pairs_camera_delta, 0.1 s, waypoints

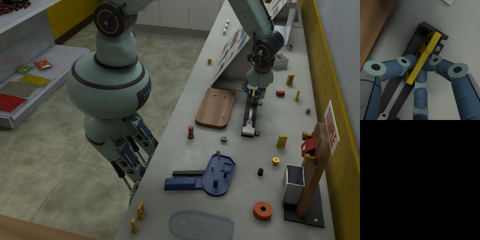R 283 -93 1168, 3 56 83, 97 18 -16, 3, tips 0 -14 146, 6 5 145, -5 5 146. Base. Camera 704, 0 -79 -62

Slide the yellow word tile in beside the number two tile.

position x=+0 y=+0 z=+0 grip=+4 thumb thumb_x=+0 thumb_y=-3 thumb_z=+0 index index_x=+3 index_y=+2 index_z=+0 middle middle_x=-3 middle_y=+2 middle_z=+0 | base forward=+0 left=+0 turn_left=+0.0
